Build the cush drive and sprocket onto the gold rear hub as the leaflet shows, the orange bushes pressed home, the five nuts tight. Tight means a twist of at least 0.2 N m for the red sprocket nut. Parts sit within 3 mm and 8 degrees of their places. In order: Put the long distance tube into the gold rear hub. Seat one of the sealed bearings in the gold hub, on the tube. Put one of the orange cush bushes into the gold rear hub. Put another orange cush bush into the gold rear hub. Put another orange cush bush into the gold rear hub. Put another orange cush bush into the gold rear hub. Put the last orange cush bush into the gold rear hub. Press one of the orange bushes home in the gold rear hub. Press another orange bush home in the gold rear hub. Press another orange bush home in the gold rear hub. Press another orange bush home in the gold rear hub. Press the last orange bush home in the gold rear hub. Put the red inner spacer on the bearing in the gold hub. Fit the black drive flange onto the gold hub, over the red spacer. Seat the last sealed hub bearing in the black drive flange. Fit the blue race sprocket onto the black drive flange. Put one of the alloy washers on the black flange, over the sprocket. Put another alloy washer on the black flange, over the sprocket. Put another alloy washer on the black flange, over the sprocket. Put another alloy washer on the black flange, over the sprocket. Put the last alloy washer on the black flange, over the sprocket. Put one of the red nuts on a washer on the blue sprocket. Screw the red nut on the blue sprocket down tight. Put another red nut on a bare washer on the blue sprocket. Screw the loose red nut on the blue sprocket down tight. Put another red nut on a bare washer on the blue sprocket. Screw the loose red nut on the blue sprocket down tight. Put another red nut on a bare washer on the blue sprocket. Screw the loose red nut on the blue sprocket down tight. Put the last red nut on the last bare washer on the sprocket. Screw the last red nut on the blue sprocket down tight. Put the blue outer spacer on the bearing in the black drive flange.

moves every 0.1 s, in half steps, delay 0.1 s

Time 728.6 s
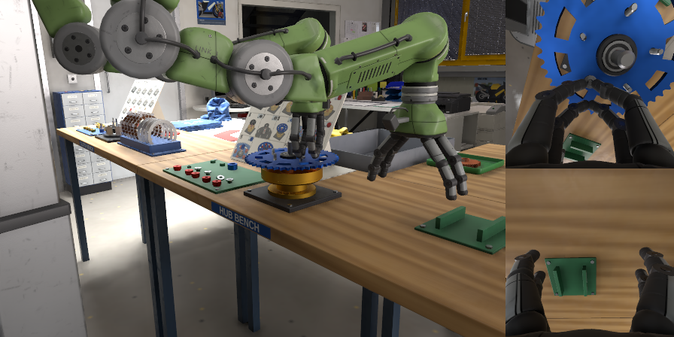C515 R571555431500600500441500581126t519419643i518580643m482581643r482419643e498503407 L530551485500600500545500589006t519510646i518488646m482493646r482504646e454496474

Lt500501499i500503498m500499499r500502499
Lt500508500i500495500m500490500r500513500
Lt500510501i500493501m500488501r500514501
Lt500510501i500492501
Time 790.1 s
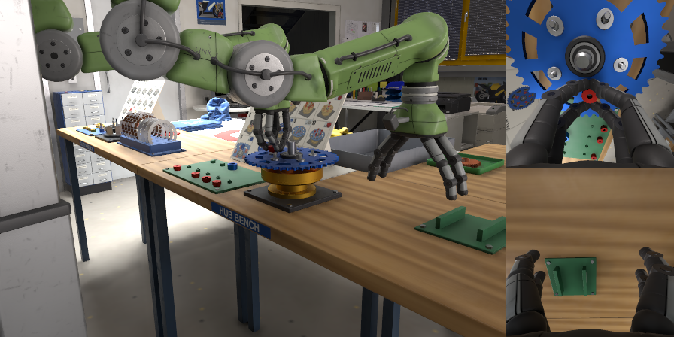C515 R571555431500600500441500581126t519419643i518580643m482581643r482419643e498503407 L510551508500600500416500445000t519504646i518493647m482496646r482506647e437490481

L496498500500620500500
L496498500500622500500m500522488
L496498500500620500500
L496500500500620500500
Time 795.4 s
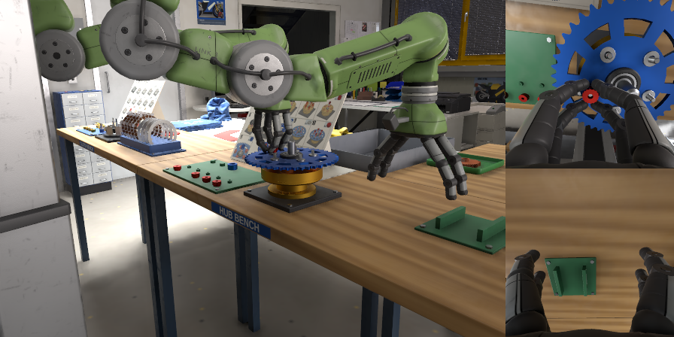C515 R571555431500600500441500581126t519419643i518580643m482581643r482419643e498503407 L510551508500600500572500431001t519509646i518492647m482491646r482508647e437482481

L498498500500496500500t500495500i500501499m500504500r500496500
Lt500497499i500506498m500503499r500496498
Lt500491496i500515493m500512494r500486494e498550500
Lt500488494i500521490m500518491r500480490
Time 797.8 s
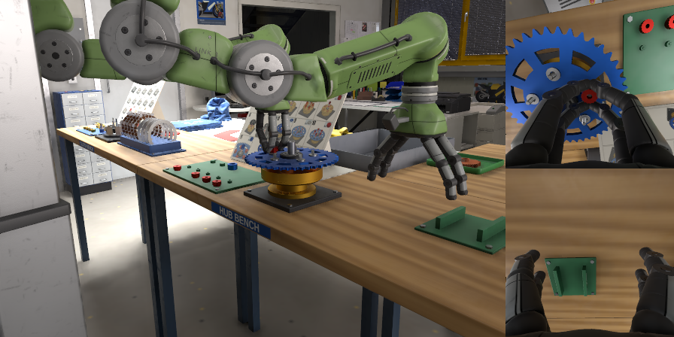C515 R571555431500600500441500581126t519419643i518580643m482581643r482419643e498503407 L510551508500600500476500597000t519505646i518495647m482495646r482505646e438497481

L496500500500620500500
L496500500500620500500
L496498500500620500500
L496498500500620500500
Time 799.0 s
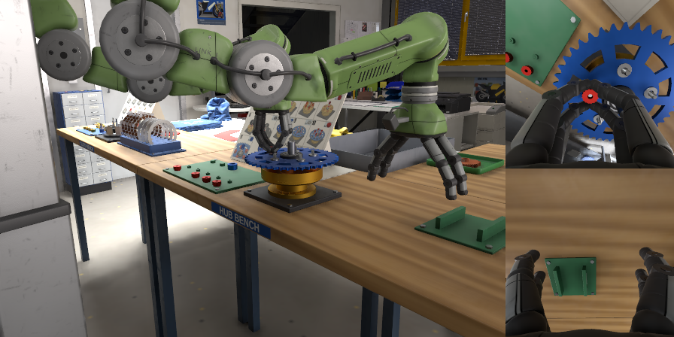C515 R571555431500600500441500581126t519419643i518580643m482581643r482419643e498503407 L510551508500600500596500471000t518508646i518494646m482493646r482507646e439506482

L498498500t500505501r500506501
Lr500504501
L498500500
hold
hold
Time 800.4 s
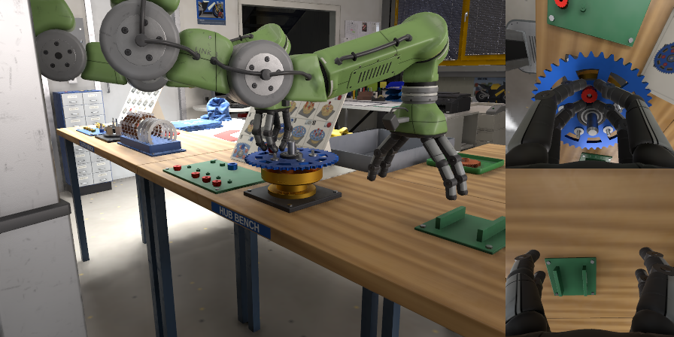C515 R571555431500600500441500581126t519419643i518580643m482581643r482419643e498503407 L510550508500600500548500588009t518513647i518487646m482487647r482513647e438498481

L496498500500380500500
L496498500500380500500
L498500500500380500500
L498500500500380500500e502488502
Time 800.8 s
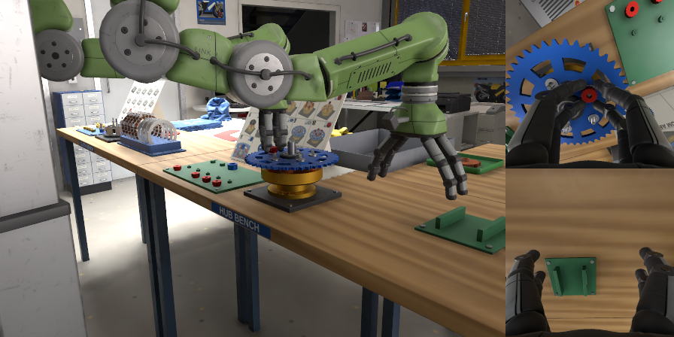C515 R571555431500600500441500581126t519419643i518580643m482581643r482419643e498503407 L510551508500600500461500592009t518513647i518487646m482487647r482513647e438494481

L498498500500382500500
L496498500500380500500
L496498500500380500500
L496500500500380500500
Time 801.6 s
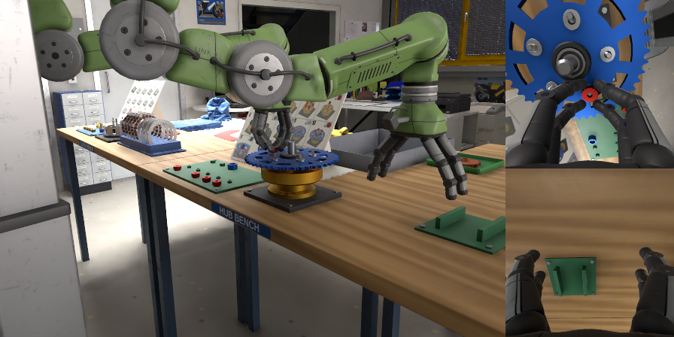C515 R571555431500600500441500581126t519419643i518580643m482581643r482419643e498503407 L510551508500600499419500442009t518513647i518487646m482487647r482513647e437486481

L496498498500380500500
L496498498500380500500
L496500500500380500500
L498500500500380500500t500496499i500502500m500503500r500497500
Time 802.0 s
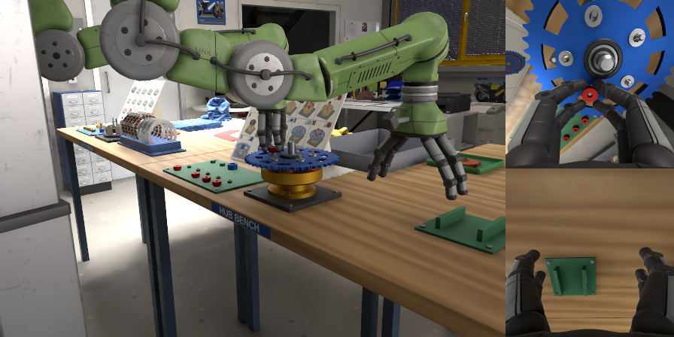C515 R571555431500600500441500581126t519419643i518580643m482581643r482419643e498503407 L510551508500600500495500400009t518513647i518487646m482487647r482513647e437482481

L498500500502380500500t500494499i500504500m500505500r500495500
L498502500502388500500t500494500
L496502500500430498500t500495500i500504500m500505500r500495500
L496500500500474498500t500501500i500504500m500505500r500495500
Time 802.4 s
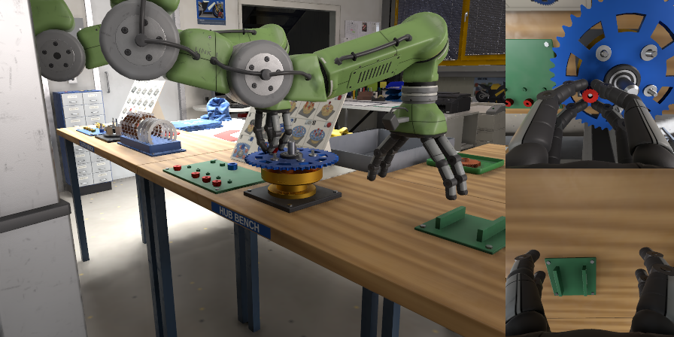C515 R571555431500600500441500581126t519419643i518580643m482581643r482419643e498503407 L510551508500600500570500429001t519507647i518491646m482491647r482509647e437482481

L496498500i500504500
Lt500496499i500503499m500504498r500496498e504550502
Lt500490496i500509495m500511494r500489494
Lt500486494i500515492m500517491r500483491
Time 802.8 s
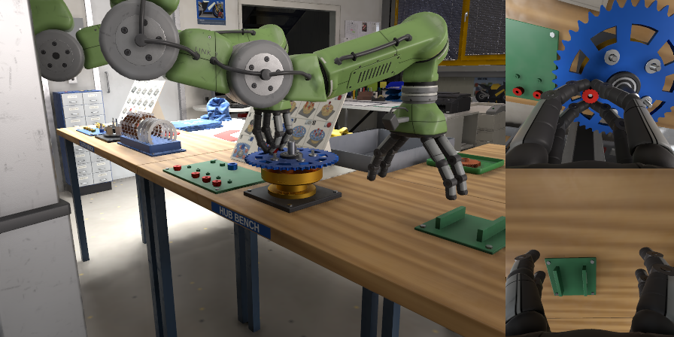C515 R571555431500600500441500581126t519419643i518580643m482581643r482419643e498503407 L510551508500600500574500432000t519507647i518493646m482494647r482507647e437482481

L498498500500508500500t500487494i500516492r500482491
L498498500500550500500m500516492
L496498500500596500500
L496498500500616500500t500488494i500517491m500517491
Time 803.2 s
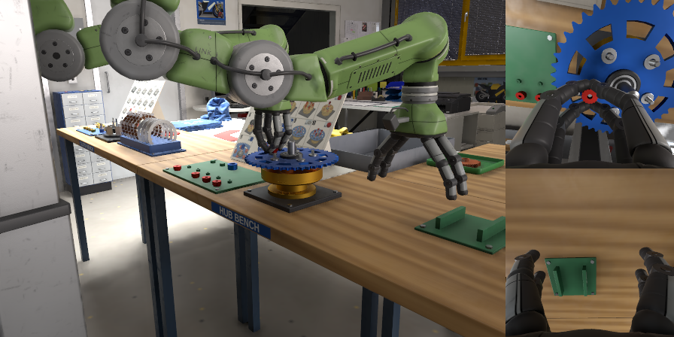C515 R571555431500600500441500581126t519419643i518580643m482581643r482419643e498503407 L510551508500600500554500416000t519504646i518494646m482495646r482506646e437484481

L496498500500618500500t500486493i500519490m500519490r500480489
L496498500500620500500t499485492i500521488m500521488r500477487
L496498500500620500500t499484491i500523487m500522487r500476486
L496498500500622500500
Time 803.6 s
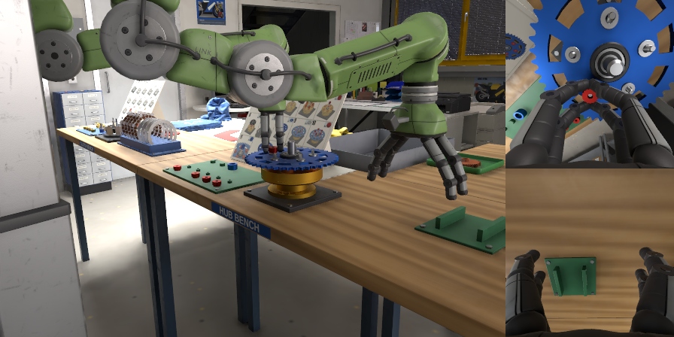C515 R571555431500600500441500581126t519419643i518580643m482581643r482419643e498503407 L510551508500600500469500405000t519504646i518494646m482495646r482506646e437487481

L496498500500620500500
L496500500500620500500
L496498500500620500500
L496498500498620500500r500477487
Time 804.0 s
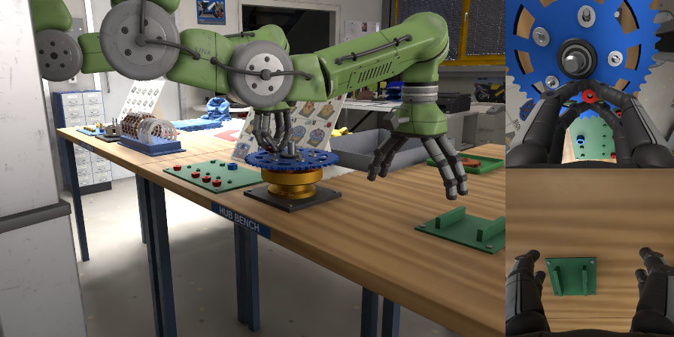C515 R571555431500600500441500581126t519419643i518580643m482581643r482419643e498503407 L510551508500600500406500466000t519504646i518494646m482495646r482506646e437491481

L496500500498620500500
L496498500500620500500
L496498500500620500500
L496500500500620500500
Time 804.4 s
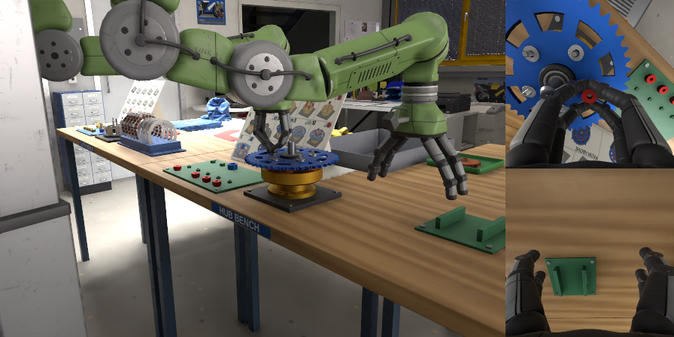C515 R571555431500600500441500581126t519419643i518580643m482581643r482419643e498503407 L510551508500600499415500552000t519504646i518494646m482495646r482506646e438494481

L496500500500620500500
L496498500500620500500
L496498500500620500500
L496500500500620500500
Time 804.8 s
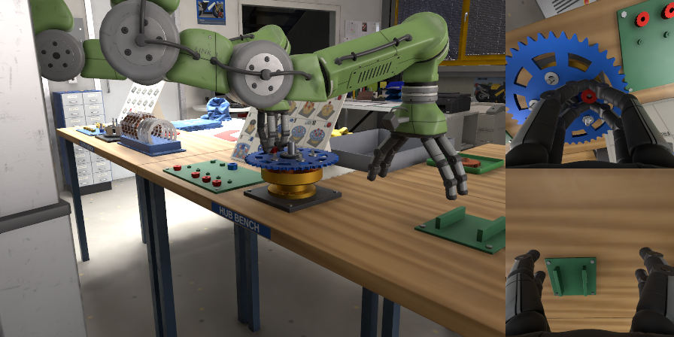C515 R571555431500600500441500581126t519419643i518580643m482581643r482419643e498503407 L510551508499600500487500599000t519504646i518494646m482495646r482506646e438498481

L496500500500620498500
L496498500500620498500
L496498500500620500500
L496500500500622500500
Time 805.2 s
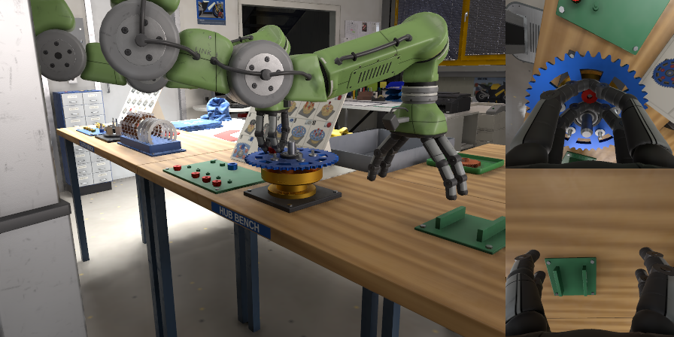C515 R571555431500600500441500581126t519419643i518580643m482581643r482419643e498503407 L510551508500600500569500572000t519504646i518494646m482496645r482506646e439502481

L496500500500620500500
L496498500500620500500
L496498500500612500500t500485492i500522488
L496498500500570500500t500490495i500516492m500515492r500483491
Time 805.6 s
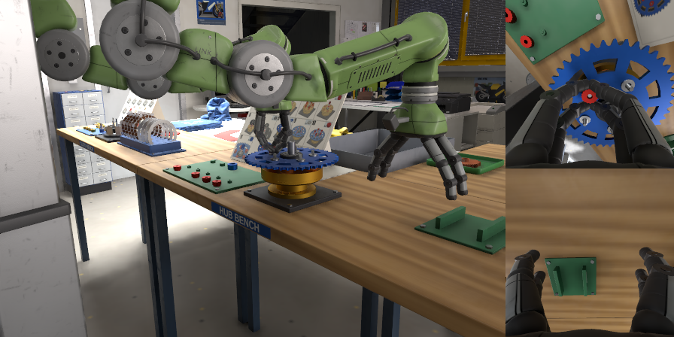C515 R571555431500600500441500581126t519419643i518580643m482581643r482419643e498503407 L510551508500600500600501491000t519504646i518494646m482496645r482506646e439506482

L496498500500526498500t500501499i500503498m500502498r500497498
L496498500500504498500t500508501i500495501m500493501r500506501
Lt500508501i500493501m500492501r500507501
Li500494501
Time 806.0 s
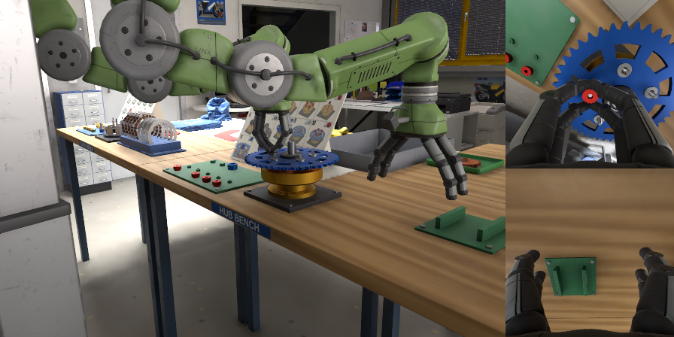C515 R571555431500600500441500581126t519419643i518580643m482581643r482419643e498503407 L510551508500600500596500471001t519509646i518492646m482492646r482508646e439506482

Lr500504500
hold
L498500500
hold
hold
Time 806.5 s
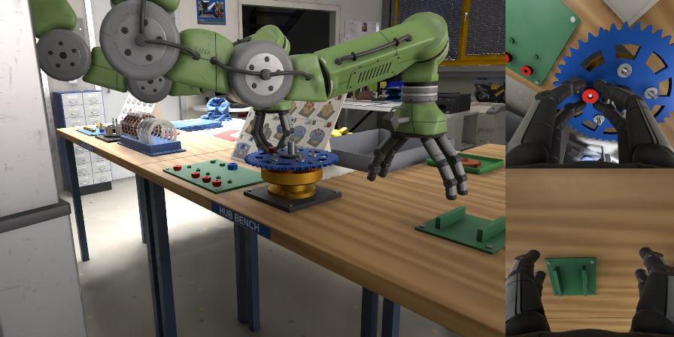C515 R571555431500600500441500581126t519419643i518580643m482581643r482419643e498503407 L510551508500600500596500471009t519513647i518487647m482487647r482513646e439506482

L498494500500450500500
L498492500500400500500
L498494500500380500500
L496498500500380500500
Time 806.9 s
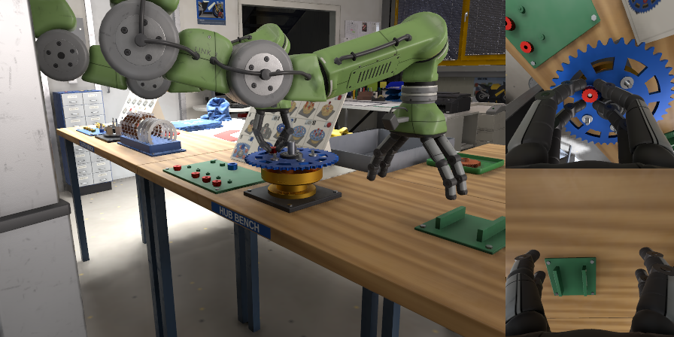C515 R571555431500600500441500581126t519419643i518580643m482581643r482419643e498503407 L510551508500600500596500529010t519513647i518487647m482487647r482513646e439503481

L496498500500380500500
L496498500500380500500
L496500500500382500500
L498498500500380500500
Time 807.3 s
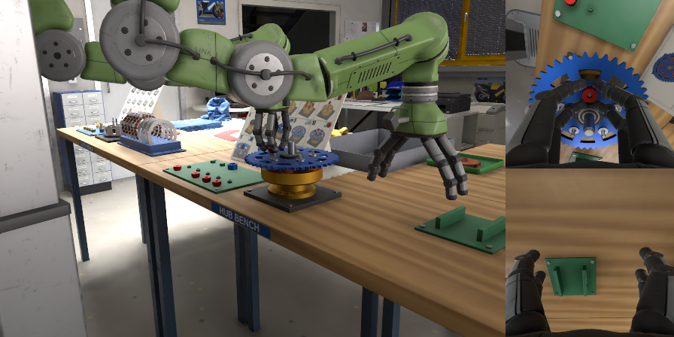C515 R571555431500600500441500581126t519419643i518580643m482581643r482419643e498503407 L510551508500600500538500593010t519513647i518487647m482487647r482513646e438498481

L498498498500380500500
L498498500500380500500
L496500500500380500500
L496500500500380500500e500488502
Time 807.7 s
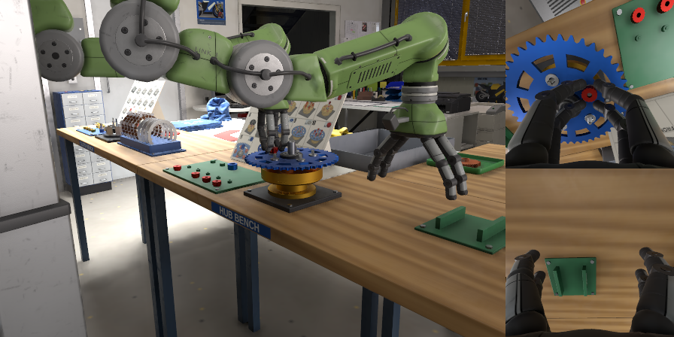C515 R571555431500600500441500581126t519419643i518580643m482581643r482419643e498503407 L510551508499600500451500587010t519513647i518487647m482487647r482513646e438494481

L498500500500380500500
L498498500500380500500
L496498500500380500500
L496498500500378498500
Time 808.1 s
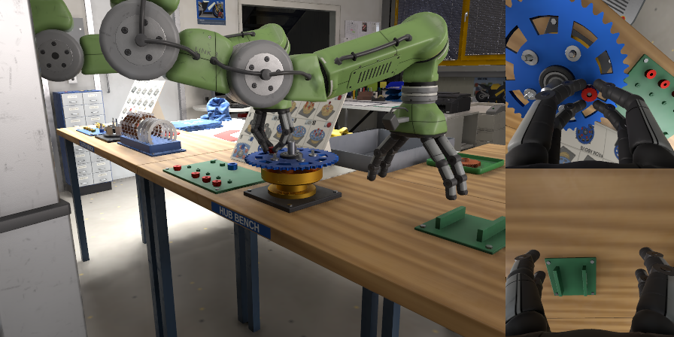C515 R571555431500600500441500581126t519419643i518580643m482581643r482419643e498503407 L510551508499600500401499517009t519513647i518487647m482487647r482513646e438490481

L496498500500378498500
L498498500500380500500
L498498500500380500500
L498498500500380500500
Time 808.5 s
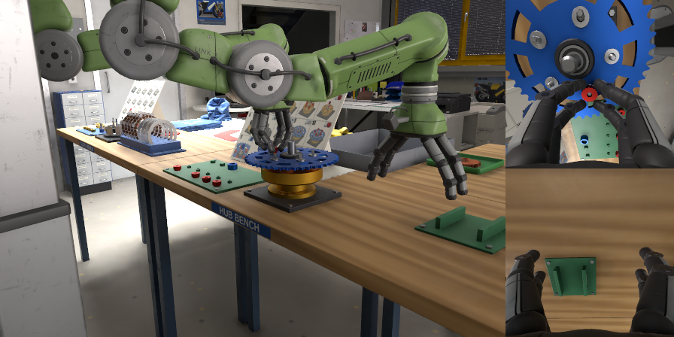C515 R571555431500600500441500581126t519419643i518580643m482581643r482419643e498503407 L510550508500600500426500433009t519513647i518487647m482487647r482513646e437486481

L496500498500380500500
L496498500500380500500
L496498500500380500500
L498498500500380500500t500496500i500503500m500503500r500498500
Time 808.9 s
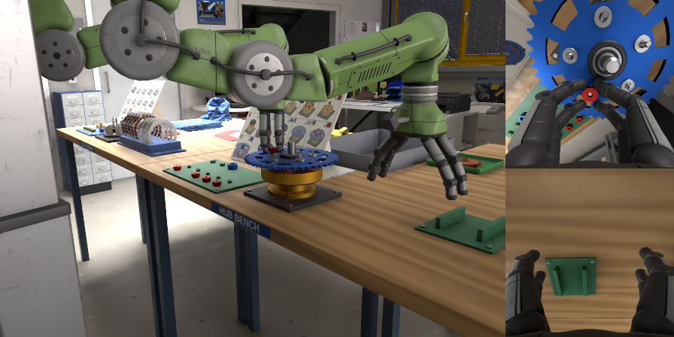C515 R571555431500600500441500581126t519419643i518580643m482581643r482419643e498503407 L510551508500600500506500400009t519513647i518487647m482487647r482513646e437482481

L498502500502380500500t500494500i500505500m500505500r500495500
L498504500502388500500
L496504498500430500500t500494500i500505500m500505500r500495500
L496500498500474498500i500505500m500505500r500495500
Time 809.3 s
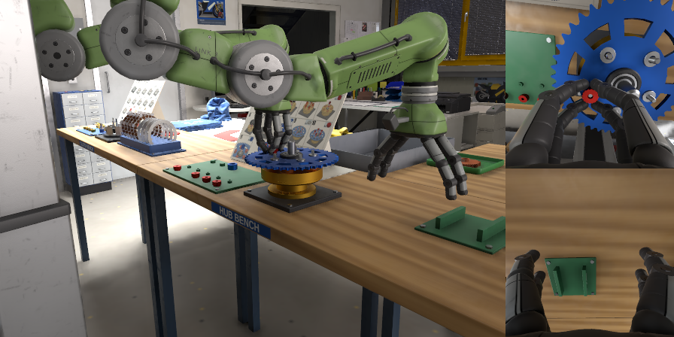C515 R571555431500600500441500581126t519419643i518580643m482581643r482419643e498503407 L510551508500600500572500431000t519507647i518492647m482492647r482509646e438482481

Lr500495500e500546500
Lt499493497i500509497m500508497r500492497e502546502
Lt499492496i500511495m500510495r500490495
Li500512495m500511495r500490495
L498498500500508500500t500488494i500517491m500516492r500484492
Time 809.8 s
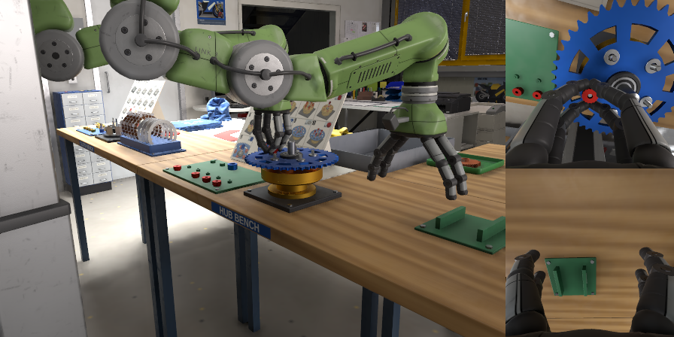C515 R571555431500600500441500581126t519419643i518580643m482581643r482419643e498503407 L510551508501600500573500432000t519505647i518493647m482494647r482506647e437483481

L496498500500550500500t500479488i500529482m500528483r500472483
L496500500500594500500t500475485i500534477m500533478r500467478
L496500500500616500500t500474483i500536474m500535475r500465475
L496500500500620500500t499473481i500539471m500537472r500462472
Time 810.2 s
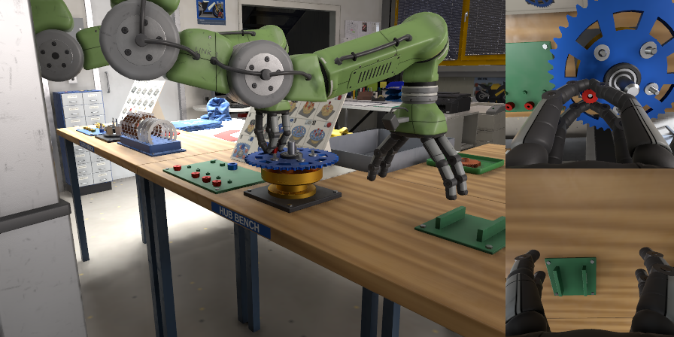C515 R571555431500600500441500581126t519419643i518580643m482581643r482419643e498503407 L510552508500600500535500406000t519504647i518494647m482496646r482506646e437485481

L498500500500620500500t499470478i500543466m500540467r500459467
L496498500500620500500t499466474i500547458m500545459r500454460
L496498500500620500500t499465471i500549454m500547455r500453456
L496498500500620500500t499465472i500549455m500546457r500453457
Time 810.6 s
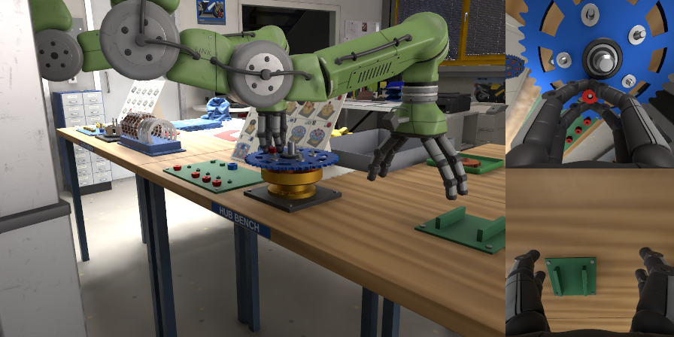C515 R571555431500600500441500581126t519419643i518580643m482581643r482419643e498503407 L510552508500600500448500414000t519503646i518494647m482496646r482505646e437488481

L496498500500620500500i500549454m500547456r500453456
L496498500500620500500t500465471i500550453m500547455r500452455
L496498500500622500500
L496498500500622500500
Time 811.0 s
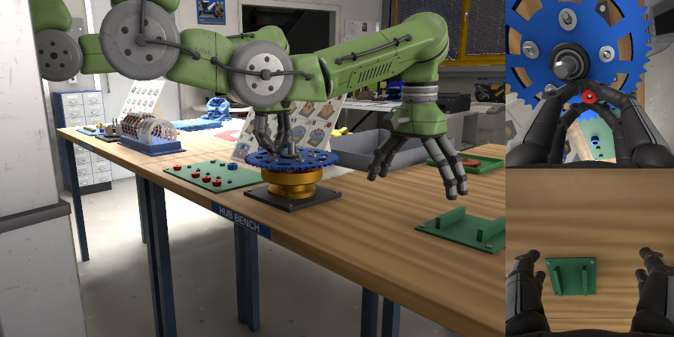C515 R571555431500600500441500581126t519419643i518580643m482581643r482419643e498503407 L510552508500600500401500487000t519502646i518494647m482496646r482505646e437492481

L496498500500620500500
L496498500500620500500
L496498500500620500500
L498498500500620500500
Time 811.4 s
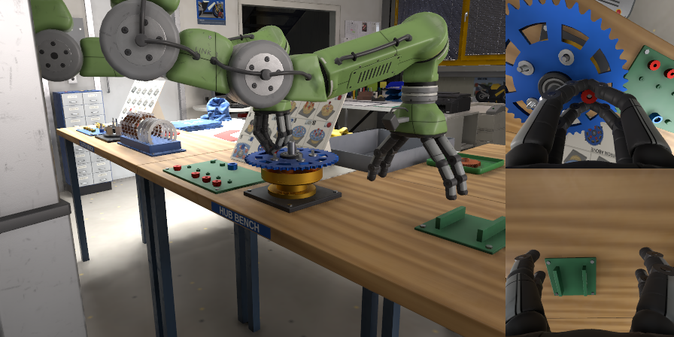C515 R571555431500600500441500581126t519419643i518580643m482581643r482419643e498503407 L510552508500600500428500569000t519502645i518494647m482496646r482505646e438496481

L496498500500620500500
L496498500500620500500
L496498500500620500500
L496498500500620500500
